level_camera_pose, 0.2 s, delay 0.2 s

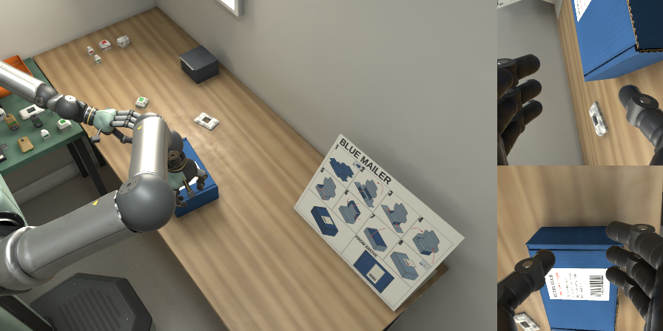R -169 1035 681, 12 99 7, -85 14 -50, 45, tips 0 -32 145, 23 31 147, 0 31 147, -23 31 147. L -354 1063 923, 92 35 -17, -35 94 5, 68, tips 0 44 145, 23 -42 146, 0 -42 147, -23 -42 146. Base. Camera 1200, 0 80 60, 100 0 0
R458759420512599507415514450045t500500500i500500500m500500500r500500500 L411766481592535483465594505068t500500500i500500500m500500500r500500500 B500500500

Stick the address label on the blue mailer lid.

R461756414512599507415514450070t500487500i500512500m500512500r500512500 L411766481592535483465594505070t500501500i500499500m500499500r500499500
